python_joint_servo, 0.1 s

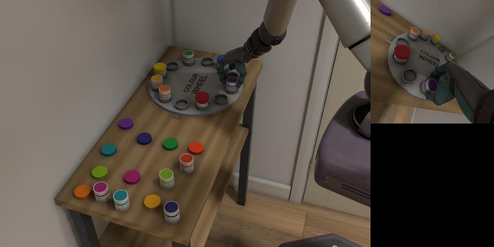R joints 16 50 -17 107 -67 -29 50, 528 -192 44, 0 0 -100, 100 0 0, 29, tips 15 25 124, 24 69 125, 6 69 125, -10 43 56, -22 42 51. Torso joints 702. Base. Camera 11 785 848, 44 -60 -66, -83 -56 -4
arm.servo_j([0.287, 0.872, -0.296, 1.861, -1.176, -0.505, 0.871])
arm.gripper.move(0.029)
arm.move_thumb(0.015, 0.025, 0.124)
arm.move_index(0.024, 0.069, 0.125)
arm.move_middle(0.006, 0.069, 0.125)
arm.move_ring(-0.010, 0.043, 0.056)
arm.move_little(-0.022, 0.042, 0.051)
torso.move(0.702)
base.move(0.000, 0.000, 0.000)

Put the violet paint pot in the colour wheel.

arm.servo_j([0.287, 0.873, -0.296, 1.861, -1.176, -0.504, 0.871])
arm.gripper.move(0.014)
arm.move_thumb(0.015, 0.028, 0.124)
arm.move_index(0.024, 0.067, 0.125)
arm.move_middle(0.006, 0.067, 0.125)
arm.move_little(-0.021, 0.041, 0.051)
